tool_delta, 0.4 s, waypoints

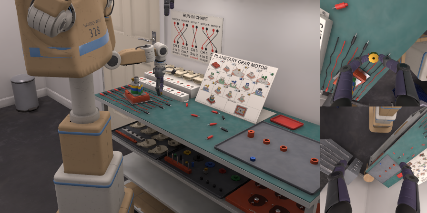R 29 170 1197, 0 100 0, 14 0 99, 126, tips 0 -74 146, 0 74 147. L -9 700 1799, -2 100 1, -25 0 -97, 20, tips 0 19 146, 0 -18 146. Base. Camera 809, 0 40 92, 100 1 0

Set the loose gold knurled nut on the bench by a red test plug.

R500500500 L594559536500501516485t500489496i500515494
